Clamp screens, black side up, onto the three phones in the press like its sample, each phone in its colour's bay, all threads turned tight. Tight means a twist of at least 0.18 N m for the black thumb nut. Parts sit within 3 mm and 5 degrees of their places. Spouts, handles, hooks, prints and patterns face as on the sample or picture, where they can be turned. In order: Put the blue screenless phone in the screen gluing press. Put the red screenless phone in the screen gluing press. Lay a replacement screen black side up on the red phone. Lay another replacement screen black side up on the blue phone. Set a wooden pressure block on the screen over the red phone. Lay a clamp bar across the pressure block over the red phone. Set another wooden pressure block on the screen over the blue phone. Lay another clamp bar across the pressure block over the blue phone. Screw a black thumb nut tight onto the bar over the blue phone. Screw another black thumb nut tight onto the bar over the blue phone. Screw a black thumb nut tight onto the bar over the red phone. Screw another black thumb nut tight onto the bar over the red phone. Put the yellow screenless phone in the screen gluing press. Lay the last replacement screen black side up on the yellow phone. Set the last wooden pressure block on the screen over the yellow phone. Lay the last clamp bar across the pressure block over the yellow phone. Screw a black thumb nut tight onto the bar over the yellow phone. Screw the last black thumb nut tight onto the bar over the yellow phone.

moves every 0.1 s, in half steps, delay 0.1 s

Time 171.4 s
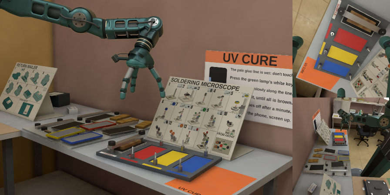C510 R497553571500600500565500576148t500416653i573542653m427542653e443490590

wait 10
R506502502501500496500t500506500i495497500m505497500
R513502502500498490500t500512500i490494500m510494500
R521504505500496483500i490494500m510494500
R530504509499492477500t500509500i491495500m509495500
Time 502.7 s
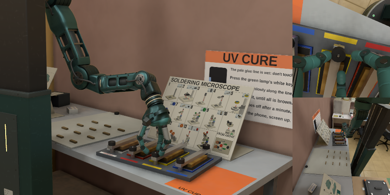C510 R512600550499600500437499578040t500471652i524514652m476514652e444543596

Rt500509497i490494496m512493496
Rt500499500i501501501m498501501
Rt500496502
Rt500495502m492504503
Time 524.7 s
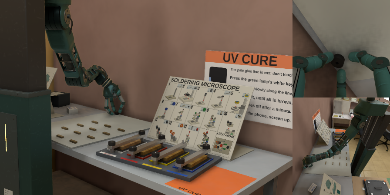C510 R459608741517597519403513522034t500474652i521512653m478513652e420553668

R486500485
R490498490t500498500i503502499m498501500
R497492495493500507500
R500486500485500514500
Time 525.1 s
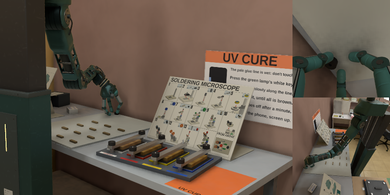C510 R456608738517597519403513522035t500474652i522513653m478513652e419556665

R505484505483500515500i501501500
R505488505483500515500
R505490505481500517500
R503490505483500515500
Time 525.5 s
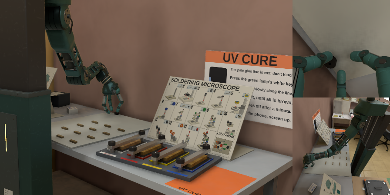C510 R456606738507599509402506521039t500472652i524514652m476514652e422550671

R502494502490500510500
hold
hold
hold
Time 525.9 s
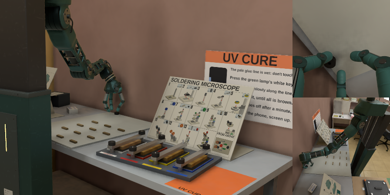C510 R457605738500600500402500520039t500472652i524514652m476514652e425544677

R503500505502500498500
R506500509505500495500t500504499i496497499m504497499
R512500512508500491500t500502500i499499500m501499500
R516500515512500488500i498499500m502499500
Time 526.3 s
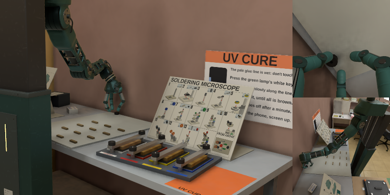C510 R458605740503600504402502520034t500475652i522513652m478513652e425545677

R515502517517500485500t500504499i495497498m505497498
R512504514519500483500t500500501i500500501m500500501
R506508509517500485500t500503499i496498499m504498499
R504514503512500490500t500498501i502501502m498501502
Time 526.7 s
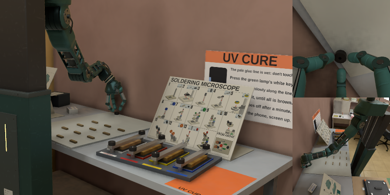C510 R461605743512598514403509521031t500476652i520512652m480512652e423548674

R502518500507500495500m499501501
R500520500i502501501
hold
hold
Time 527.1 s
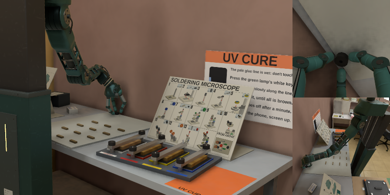C510 R461609743516597518403512521032t500475652i521512652m479512653e422550671

R500502500t500503500i498499500m503498500
Rt500502499i498499499m503499499
Rt500505498i494496497m507496497
Rt500508497i489494496m510494495
Rt500508497i490494496m510494495
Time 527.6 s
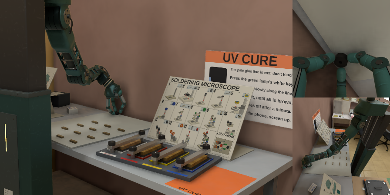C510 R461609743516597518403511521023t500479651i517510651m484509651e422550672

Rt500505498i494497498m506497497
Rt500502500i497498499m502499500
Rt500501500i496498499m502499500
Rt500502500i495497498m503498499
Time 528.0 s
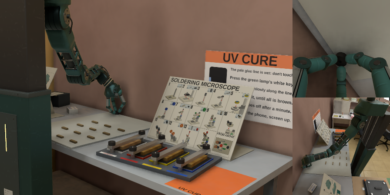C510 R461608743516597519403512521018t500482650i516509651m487508650e422550672

R497504495t500503499i493496497m505497498
R492504490t500504499i492496497m506497498
R487504483i492495496m507496497
R484504479t500504499
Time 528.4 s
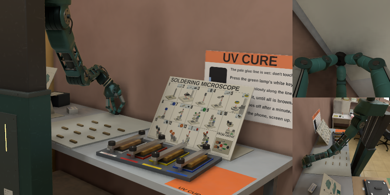C510 R460608742516597519403512522015t500483650i514508651m487507650e421551671

R482504476498500500500t500503499i494496497m506497497
R482504478i495497498m504497498
R487506483t500502499i496498498m503498498
R490506488t500501500i497498499m503498499
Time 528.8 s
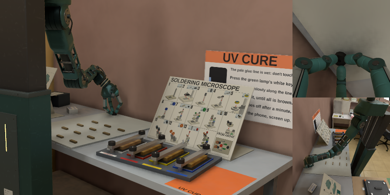C510 R457608738517597519403512521015t500483650i514508651m487507650e419555666

Rt500498501i500500499m499500500
Rt500493501i506503501m494504501
Rt500490502i510506502m489506502
Rt500489502
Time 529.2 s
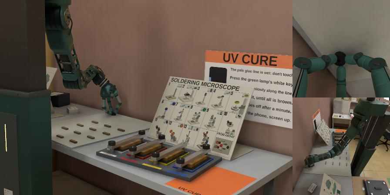C510 R456608737516597519403512521021t500481651i516509651m485509651e419556665

Rt500491501
Rt500494501
hold
Rt500499500
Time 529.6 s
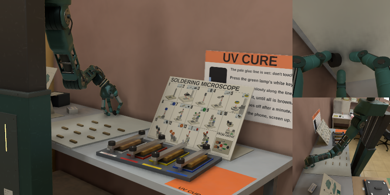C510 R456609737516597518403512521039t500470653i522513652m477513652e419556665

R500500500t500502500i503502501
R500498500498500502500t500503500
R502498502490500508500
R503496505481500517500i503502501
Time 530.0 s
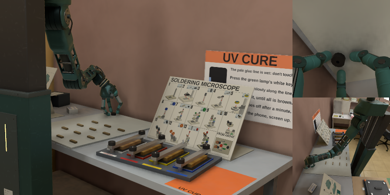C510 R456609737515597517403511521039t500471653i524514652m477514652e419556665

R505494505476500522500i502501500
R505492505476500522500i499500500
R502494502485500514500
R500496500495500505500
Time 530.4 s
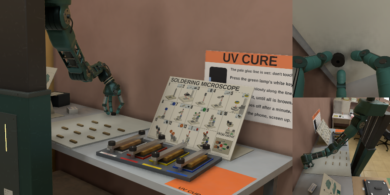C510 R456608737501600501402501520040t500472653i525514653m477514652e424547675

hold
R500498500
hold
R507502505
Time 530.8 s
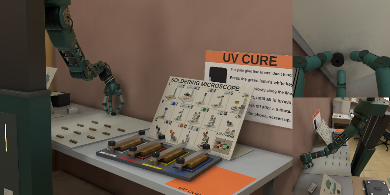C510 R456607737500600500402500520039t500472653i524514653m477514652e424545677

R511506506
R509512504
R504516503
R500510500
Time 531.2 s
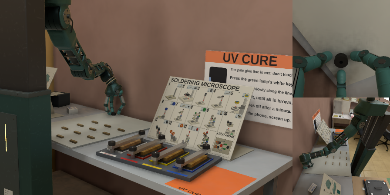C510 R458609738500600500402500520039t500472653i524514653m477514652e425543678

hold
Rt500503500i497498500m502499500
Rt500509500i493496500m507496500
Rt500505500i497498500m503498500
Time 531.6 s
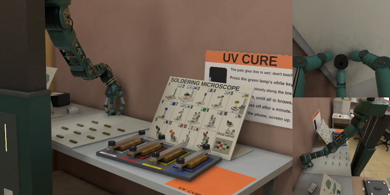C510 R458610738500600500402500520034t500475653i522513653m478513652e425543678

Rt500505498i493496497m506497498
Rt500508497i489494495m510494496
Rt500509496i488493495m512493495
Rm510494496
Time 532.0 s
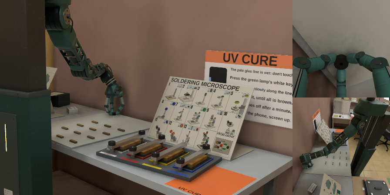C510 R458610738500600500402500520023t500480652i517510651m483510651e425543678

R500500500
hold
hold
R500488500
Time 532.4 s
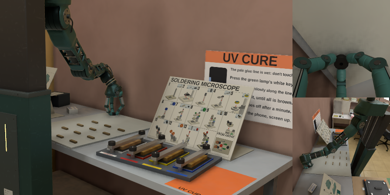C510 R458610738500600500402500520023t500480652i517510652m483510652e425543678

R500474500
R503458492
R511446482500502500500
R524440458500504500500
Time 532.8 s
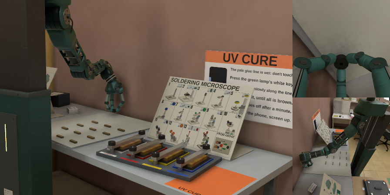C510 R458604737500600500402500520023t500480652i517510652m483510652e425544677

R539444432500506500500
R548454403500506500500
R554466384498506502500
R549476373498506502500
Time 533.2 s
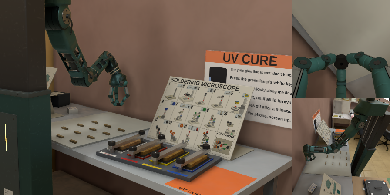C510 R467592719500600501403500525023t500480652i517510652m483510652e429555664

R546484370498506500500
R540492369498508500500
R538496367498508500500
R534498366498508500500
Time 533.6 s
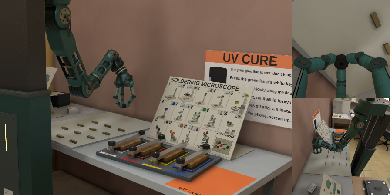C510 R475590695500600501404500529023t500480652i517510652m483510652e430562651

R534500366500508500500
R538502369500508500500
R543502372498508500500
R555502376498510500500
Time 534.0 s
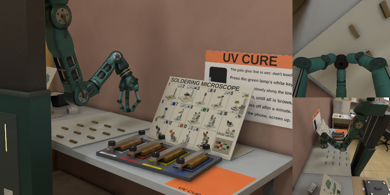C510 R483590667500600501406499534023t500480652i517510652m483510652e428568635

R566502382498510500500
R579502388498510500500
R586502394498508500500
R593504399498508498500
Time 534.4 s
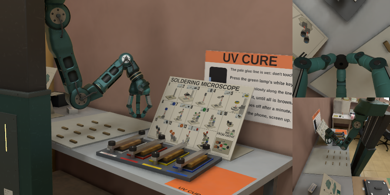C510 R497590643499600501409499541023t500480652i517510652m483510652e431569626

R595504401498508498500
R595504401498508498500
R593504399498508498500
R590506396500508498500
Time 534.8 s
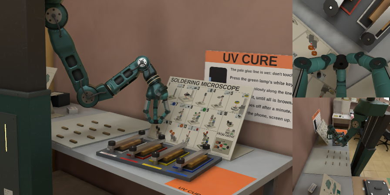C510 R516591622499600501411499546023t500480652i517510652m483510652e442566621

R584506395500506498500
R573508399498506498500
R563508408498506498500
R550508424
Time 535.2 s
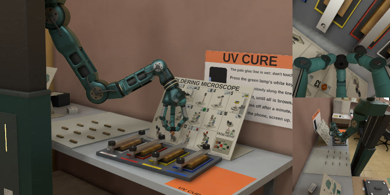C510 R532593600500600501413499550023t500480652i517510652m483510652e455560614

R538506438500502500500
R526506456498502500500
R517506471
R506504487
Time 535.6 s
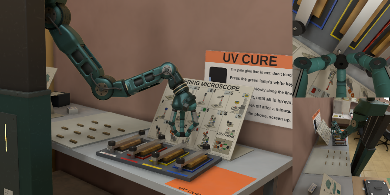C510 R539595588499600500414499552023t500480652i517510652m483510652e462555607

hold
hold
hold
hold
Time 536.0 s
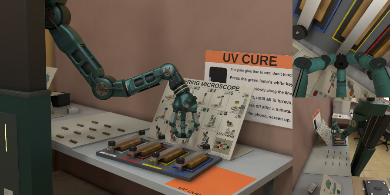C510 R540595587500600500414500552023t500480652i517510652m483510652e462555607

R500504500
R500508498
R500512498
R500512500
R498512502
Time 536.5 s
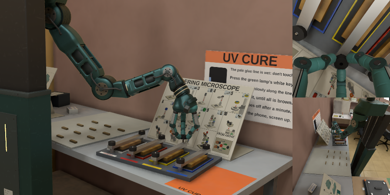C510 R540596587500600500414500552023t500480652i517510652m483510652e462555607

R500512502
R500512500t500506498i490494495m510493495
R500510500
R500508500
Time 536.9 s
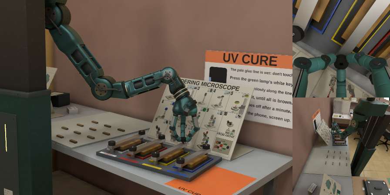C510 R540599587500600500414500552023t500480652i517510652m483510652e461555607

hold
hold
R500500502t500505498i493496497m507495497
R497500504t500501499i498499499m502499499
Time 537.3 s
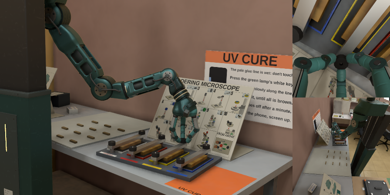C510 R540600587500600500414500552023t500480652i517510651m483510652e461555607

R497500508t500499500i501500500m499500500
R496500509t500499500i501501500m499501500
R496500511t500499500i502501500m498501500
R496500511t500499499i502501500m497502500
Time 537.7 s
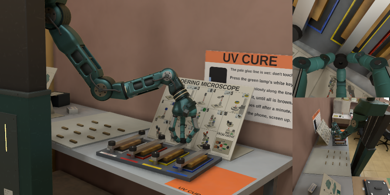C510 R539599588500600500415500552027t500477653i518511652m482510652e460556607

R495500517t500496499i505503500m494504500
R491500519t500494499i506504500m493504500
R480500496t500495499
R470500472m497502501
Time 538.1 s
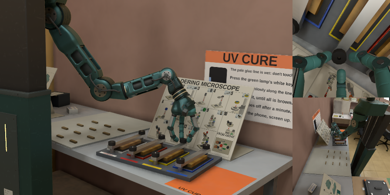C510 R539600591500600500414500552038t500470653i522513652m477513652e460557609

R456500476i502501501
R447500499502502500500t500504499
R460500531t500505499
R483500552t500508499
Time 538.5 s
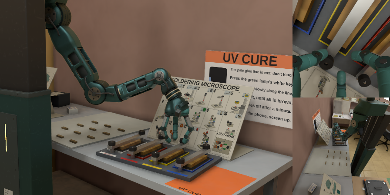C510 R531599587501600500415500552048t500462653i526515653m474515652e453561608

R519500554t500508499
R549500541t500504500
R555502502
R543500467t500498501
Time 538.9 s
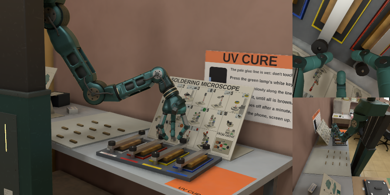C510 R534599596500600500415500553041t500474651i526515653m474515653e457559611

R511498449t500497501
R479498445t500495502
R452500465t500498501
R442502496t500503499
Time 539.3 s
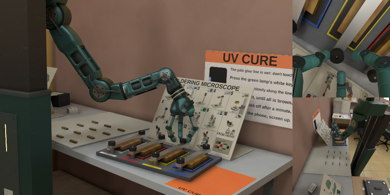C510 R537599589500600501414500552046t500467653i526515653m474515653e458558608

R457502533t500505498
R482502554t500506498
R519500552t500505499
R548498539
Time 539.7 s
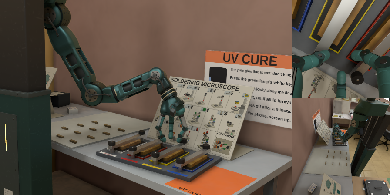C510 R528600591500600500416500554043t500470652i526515653m474515653e451562609

R552500503
R542502471t500496501
R511500449t500495501
R479498445t500493502
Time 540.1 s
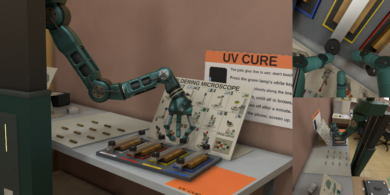C510 R538600594500600501415500552041t500474651i526515653m474515653e459557609

R452500463t500497501
R442500496t500502499
R457500533
R482502554t500506498
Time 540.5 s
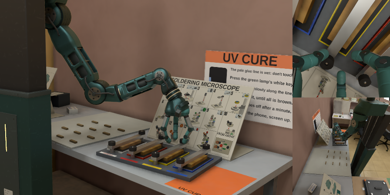C510 R531599587501600501415500552047t500464654i526515653m474515653e454560607

R517502552t500505499
R547500545t500504499
R554500506
R544502471500498500500t500496502
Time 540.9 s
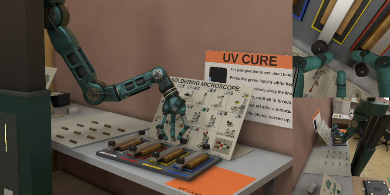C510 R532599596500600500415500553040t500475651i526515653m474515653e454560611

R513500450t500495502
R481498446t500493503
R452500461t500497501
R442502494
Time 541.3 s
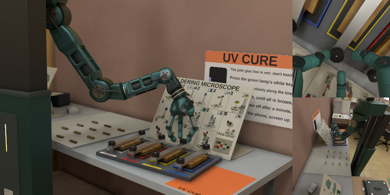C510 R537599589500600500414500552046t500466654i526515653m474515653e458558608

R458500531t500503499
R482500554t500505499
R517500552t500504499
R547500543t500503499
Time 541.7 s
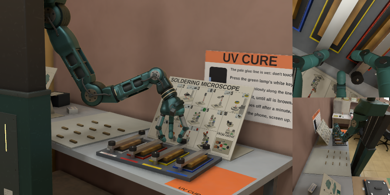C510 R528599590500600499416500554045t500468653i526515653m474515653e451562609

R554500506
R544500471t500495501
R513500450
R490500443t500493502
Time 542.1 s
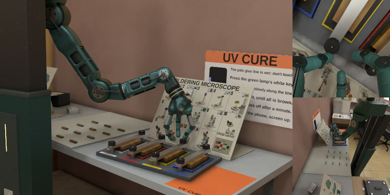C510 R537599595500600501415500552040t500475651i526515653m474515653e458558610

R495502460
R517500487
R524498504t500502500
hold
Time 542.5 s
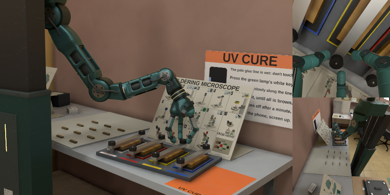C510 R539599587500600501415500552045t500468653i526515653m474515653e461556607

R504502503
hold
hold
hold
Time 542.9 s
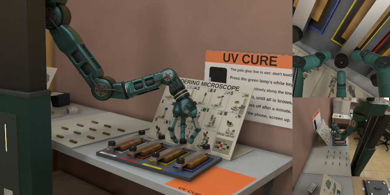C510 R540600587500600500415500552044t500469653i526515653m474515653e461556607

R500500500
R496500509
R489498525
R480498519
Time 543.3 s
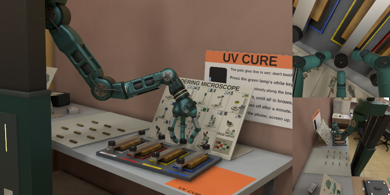C510 R540599588500600500415500552044t500469653i526515653m474515653e461556607

R474498489
R462500475t500502499
R448502486
R450502515t500507498
